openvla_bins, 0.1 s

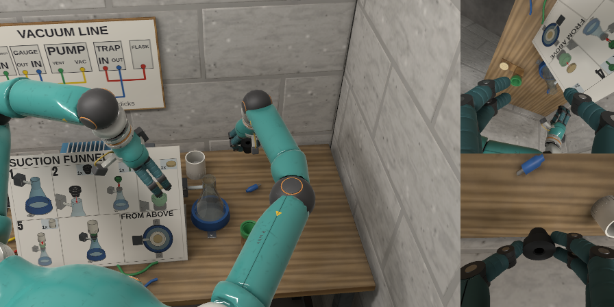R 53 -28 1451, -5 39 92, -99 9 -9, 33, tips 0 -25 145, 12 25 146, -12 27 146. L -167 50 1085, 29 55 78, -58 -55 60, 68, tips 0 43 146, 12 -42 147, -12 -42 147. Base. Camera 1097, 0 -73 -68

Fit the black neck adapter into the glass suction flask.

122 124 111 127 120 121 38 128 129 128 128 127 127 128 127 128 128 128 128 128 128 128 138 128 128 128 128 128 128 128 128 128 128 128 128
